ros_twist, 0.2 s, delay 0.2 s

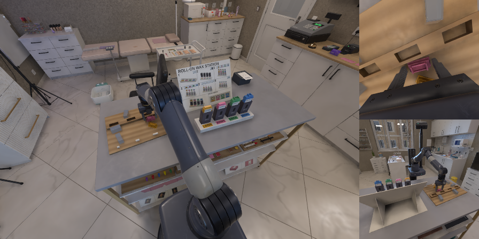R 671 118 912, 0 0 -100, -1 -100 0, 68. Base. Head -18 48. Camera 17 129 1575, 64 -21 -74, -32 -95 0

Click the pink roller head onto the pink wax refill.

twist: {linear: {x: -0.001, y: 0.000, z: -0.005}, angular: {x: 0.00, y: 0.00, z: 0.00}}
gripper: {position: 0.068}
cmd_vel: {linear: {x: 0.000, y: 0.000}, angular: {z: 0.00}}
head: {pan: 0.00, tilt: 0.00}
